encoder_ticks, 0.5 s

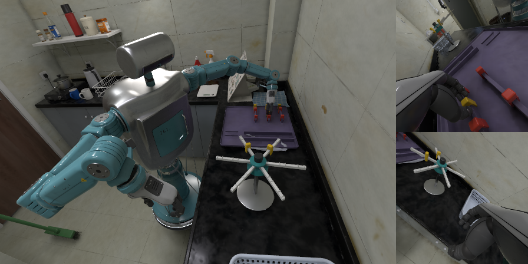R joints 100 61 -59 102 93 -97 13, 489 -309 312, -24 -9 -97, 84 47 -26, 52, tips 15 14 124, 21 80 125, 4 80 125. L joints 90 81 -111 48 151 -75 -112, 387 614 52, 1 -1 -100, -50 87 -1, 22, tips 15 -28 124, 24 -66 126, 6 -65 126. Torso joints 226. Base. Camera 782 -398 766, -58 53 -62, 75 65 -14
3188,2746,1377,3207,3107,940,2192,52,15,14,124,21,80,125,4,80,125,3071,2974,786,2594,3760,1191,777,22,15,-28,124,24,-66,126,6,-65,126,226,0,0,2048

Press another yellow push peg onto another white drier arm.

3188,2746,1377,3207,3107,940,2192,52,15,14,124,21,80,125,4,80,125,3072,2974,787,2594,3760,1191,777,0,15,-34,124,24,-56,125,6,-55,125,226,0,0,2048
